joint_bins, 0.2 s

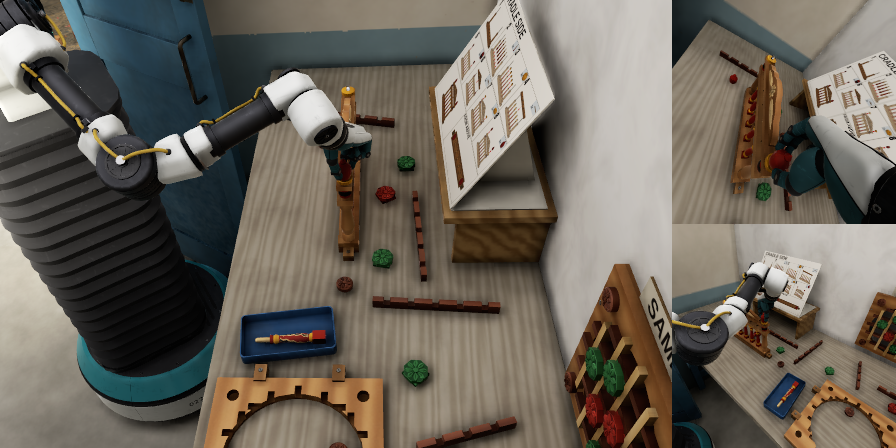R joints 18 61 84 81 -75 -36, 463 -522 241, -1 0 -100, 86 51 -1, 24, tips 14 26 124, 24 65 126, 6 66 126, -10 41 63, -21 39 57. Torso joints 448. Base. Camera 42 -1302 1024, 31 61 -73, 86 -51 -6

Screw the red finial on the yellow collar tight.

97 141 158 93 161 214 26 129 127 128 128 128 128 128 128 128 128 128 127 128 129 127 128 128 128 128
